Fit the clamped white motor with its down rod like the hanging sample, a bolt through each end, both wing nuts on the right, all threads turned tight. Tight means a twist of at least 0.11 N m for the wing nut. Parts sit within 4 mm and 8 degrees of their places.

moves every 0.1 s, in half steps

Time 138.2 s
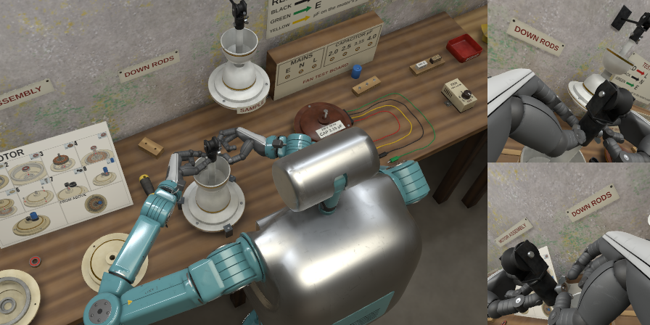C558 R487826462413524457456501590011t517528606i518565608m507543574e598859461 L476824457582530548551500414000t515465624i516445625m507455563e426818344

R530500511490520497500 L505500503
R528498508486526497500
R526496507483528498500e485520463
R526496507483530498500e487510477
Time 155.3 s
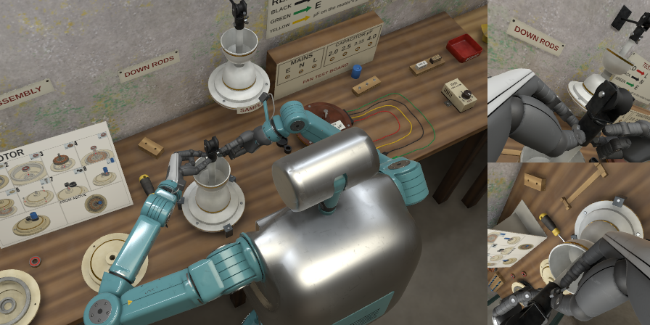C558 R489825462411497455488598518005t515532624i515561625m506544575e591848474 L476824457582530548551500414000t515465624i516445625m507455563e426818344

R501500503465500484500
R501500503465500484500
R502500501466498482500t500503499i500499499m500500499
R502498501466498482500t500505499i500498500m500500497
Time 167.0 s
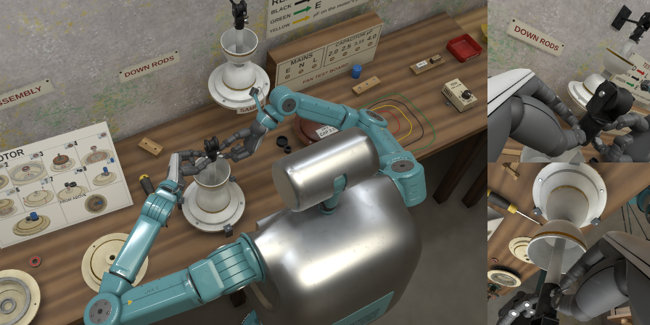C558 R489825462411497455512595470003t515533624i516559625m506544572e594831487 L476824457582530549551500414000t516465624i516445625m507455563e426819344

Rt500503499m500500497
Ri500497499m500500497
hold
Ri500498500
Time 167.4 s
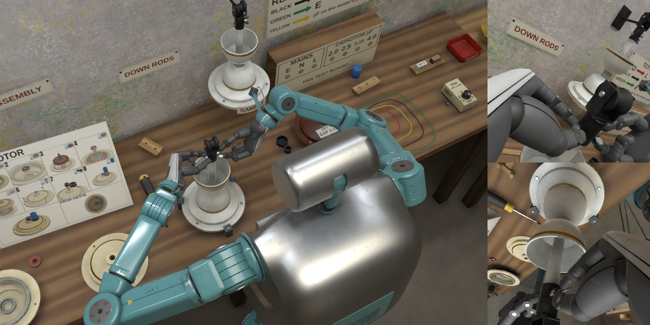C558 R489825462411497455513594469001t515534623i516558625m507544569e594831487 L476824457582530548551500414000t516465624i516445625m507455563e426819344

R502500501505500503500t501500500i500499500
R502502501516500508500i500501500m500500501 Lt501487496
R502502501523500512500m500500502
R502500501527502514500t501500501
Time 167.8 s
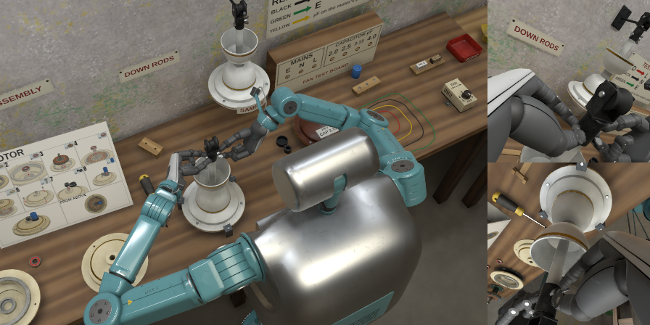C558 R489825463411497455507598481002t515534624i516558625m507544570e595831487 L476824457582530548551500414000t515465624i516445625m507455563e426819344

R504500502527502514500t500499501m500500502
R505500503525500513500i500502500
R513502509518500509500
R528502515t500498500i500504500m500500502
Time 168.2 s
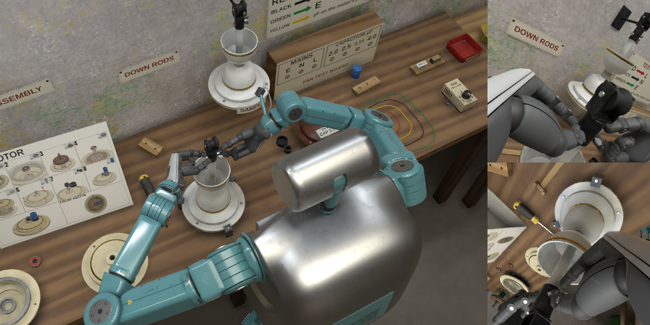C558 R491825464411497455499600496004t515533625i516560625m507544572e598831487 L476824457582530548551500414000t515465624i516445625m507455563e426819344

R528500515t500496500i499505500
R516500508t500496500i499505500
R505500503500500500500m500500501
hold
hold
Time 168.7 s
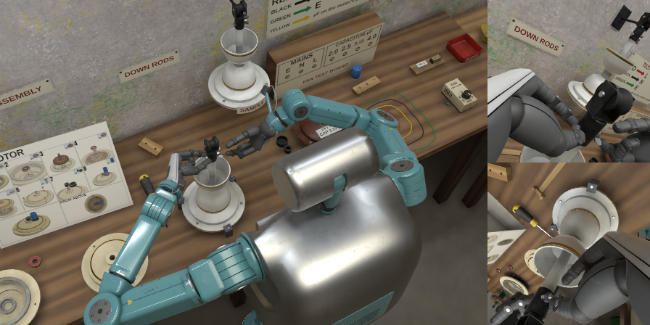C558 R494825465411497455499600496010t515529624i515565625m507544574e602831487 L476824457582530549551500414000t515465624i516445625m507455563e426819344

L507500504t502484495i503517493
L509500505t504474490i505526487m500500501
Lt504470487i506529484
Li506530484
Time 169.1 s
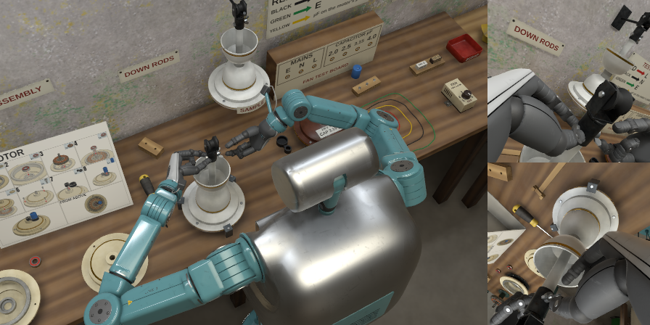C558 R494825465411497455499600496011t515529624i515565625m507544574e602831487 L477824457582531549551499414000t515464624i516445625m507455563e426819345

Lt505471487m500500499
hold
hold
R500500500507500504500t500504500i500496500
